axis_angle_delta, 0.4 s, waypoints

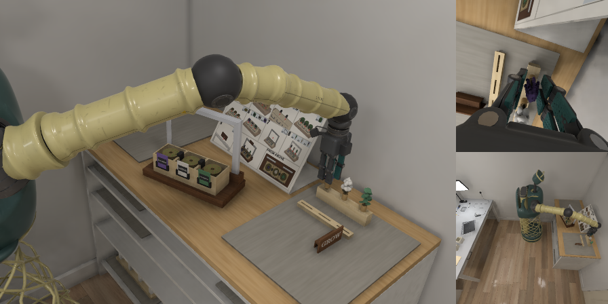R 930 -519 105, 0 0 -100, 100 0 0, 29. Base. Camera -118 -1201 915, 57 63 -53, 76 -65 4

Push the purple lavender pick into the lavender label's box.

position: -1.3 0.8 5.5; rotation: 0.03 -0.21 0.98 0.5; gripper: 1.9
